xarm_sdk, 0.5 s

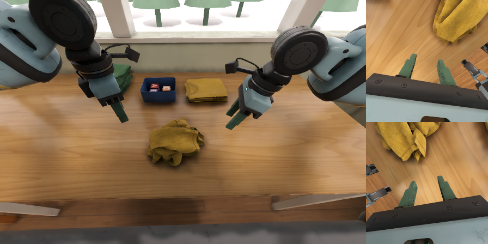R 472 -159 131, 4 28 -96, 96 -29 -4, 48. L 474 172 169, 1 0 -100, -87 -50 -1, 49. Base. Head -1 50. Camera 218 -2 418, 65 -2 -76, -2 -100 0
right.set_servo_cartesian([471.8, -158.7, 131.2, -177.3, -16.2, 72.4])
right.set_gripper_position(374)
left.set_servo_cartesian([474.3, 171.9, 168.5, -179.7, -0.3, -60.1])
left.set_gripper_position(376)
base.move(0.0, 0.0, 0.0)
head.move(-1.3, 49.6)

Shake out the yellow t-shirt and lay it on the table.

right.set_servo_cartesian([471.9, -138.4, 102.6, -179.0, -31.2, 85.5])
right.set_gripper_position(351)
left.set_servo_cartesian([474.2, 171.7, 168.5, -179.6, -0.3, -60.1])
base.move(0.1, 0.2, 0.0)
